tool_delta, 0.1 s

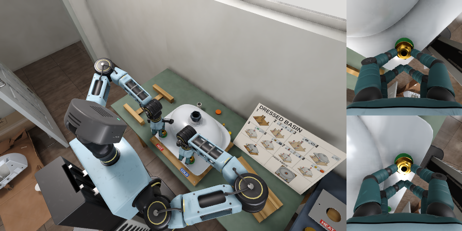R 11 857 353, 0 100 0, -44 0 -90, 22, tips 19 -19 130, 19 19 130, -19 5 126, -19 -5 126. L -141 858 510, 0 100 1, -15 1 -99, 23, tips 18 19 130, 19 -20 130, -19 -7 127, -19 5 127. Base. Camera 1013, -6 81 58, 100 7 0

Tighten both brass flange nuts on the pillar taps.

R503489500500500575485t500519493i500470486m500486492r500514492 L503489503500500575485t500483494i500528488m500513493r500487493 B500500500
